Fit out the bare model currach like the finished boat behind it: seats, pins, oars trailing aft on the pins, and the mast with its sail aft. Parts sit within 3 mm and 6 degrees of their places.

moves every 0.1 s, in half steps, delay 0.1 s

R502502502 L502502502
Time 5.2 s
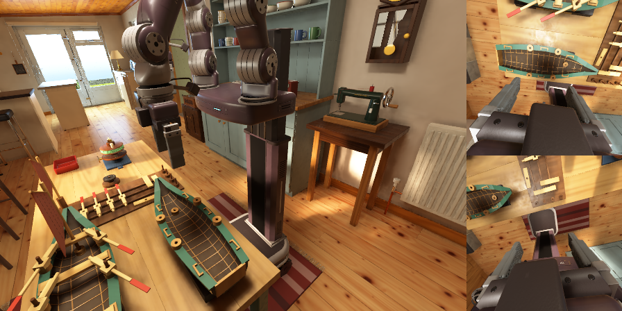C527 R438533447500600500444500583094e462436498 L460555359499600500444500583094e492449395

B500500503
B500501510
B500503520
B500505530
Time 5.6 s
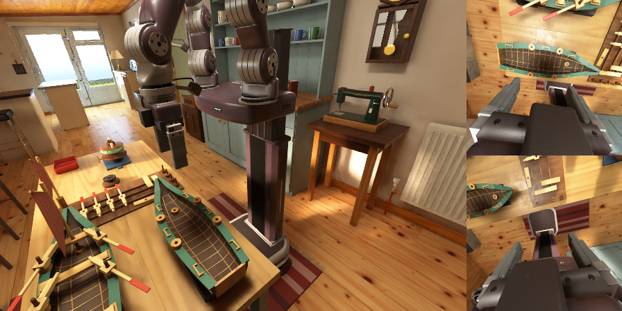C527 R439533444500600500441500581094e462436496 L464555357500600499442500581094e494449394

B499506540
B499506549
B499507557
B499509564
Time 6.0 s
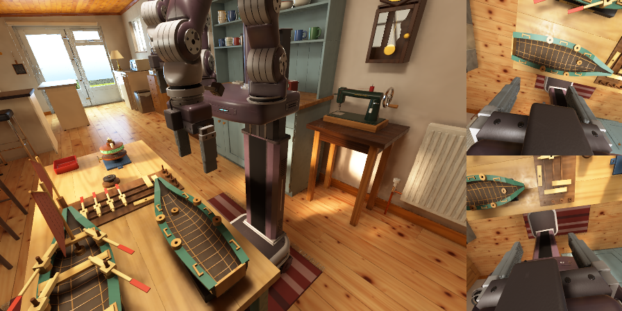C527 R446533433500600500430500572094e461436488 L483555350500600500431500572094e508449392

L500500502 B499510570
B499510575
B498510579
B498511580
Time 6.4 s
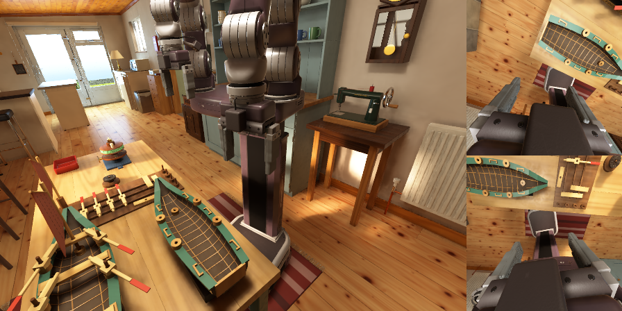C527 R460533418500600500416500555094e462436475 L514555345500600500417500555094e529449391

B498511580
B499511580
B499510579
B499510575
